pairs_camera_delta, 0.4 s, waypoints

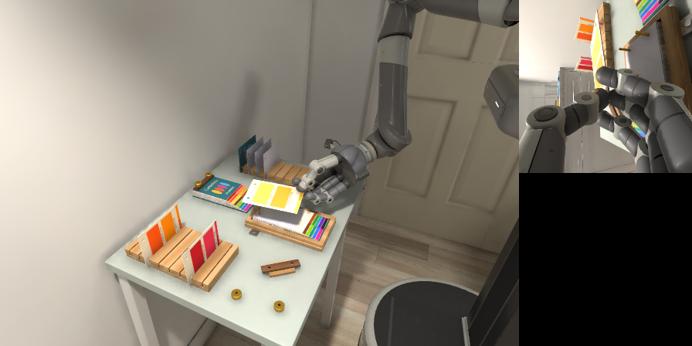R 117 39 862, -86 49 -15, 25 66 71, 0, tips 0 -7 174, 30 -2 173, 0 12 178, -30 -1 173. Base. Camera 599, -1 -85 -53

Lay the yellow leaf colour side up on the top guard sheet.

position x=+43 y=+19 z=+2 rotation rx=-10.8 ry=+9.8 rz=+0.3 thumb thumb_x=+0 thumb_y=+13 thumb_z=-7 index index_x=+0 index_y=+0 index_z=-1 middle middle_x=+0 middle_y=-20 middle_z=-9 ring ring_x=+0 ring_y=+1 ring_z=+0 | base forward=+0 left=+0 turn_left=+0.0
